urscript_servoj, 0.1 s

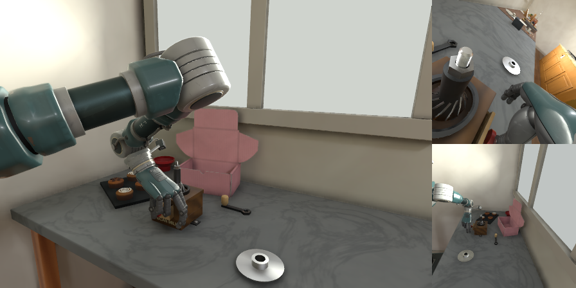R joints 112 35 -129 117 -93 96 -13, 444 -196 57, 1 -1 -100, -3 -100 1, 70, tips 11 5 125, 23 90 126, 6 89 126, -10 40 66, -21 40 59. Torso joints 655. Base. Camera -44 -585 398, 87 44 -23, 46 -89 1
servoj([1.9586, 0.6109, -2.2505, 2.0343, -1.6289, 1.6741, -0.2206])
rq_move(70)
set_thumb([0.011, 0.005, 0.125])
set_index([0.023, 0.090, 0.126])
set_middle([0.006, 0.089, 0.126])
set_ring([-0.010, 0.040, 0.066])
set_little([-0.021, 0.040, 0.059])
set_torso([0.655])
set_base([0.000, 0.000, 0.0000])

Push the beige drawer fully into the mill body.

servoj([1.9525, 0.6036, -2.2477, 2.0083, -1.6300, 1.6718, -0.2308])
set_thumb([0.019, 0.005, 0.124])
set_index([0.023, 0.089, 0.126])
set_middle([0.006, 0.090, 0.126])
set_ring([-0.010, 0.040, 0.065])
set_little([-0.021, 0.039, 0.059])
set_base([0.000, 0.000, 0.0001])
